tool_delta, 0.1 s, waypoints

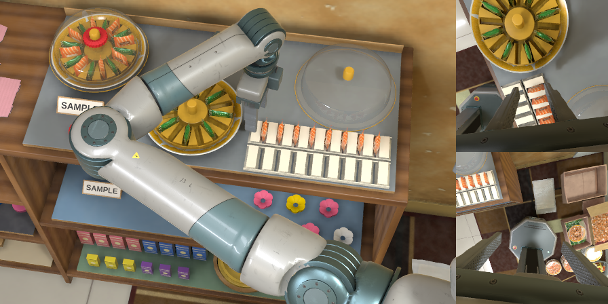R 427 1068 575, 0 100 0, 88 0 -47, 128. L 43 1297 861, -1 100 0, 33 0 95, 53. Base. Camera 2213, -1 86 51, 100 1 0

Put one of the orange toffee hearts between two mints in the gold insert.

R500500500500500500500 L484507510499499481500 B500500500
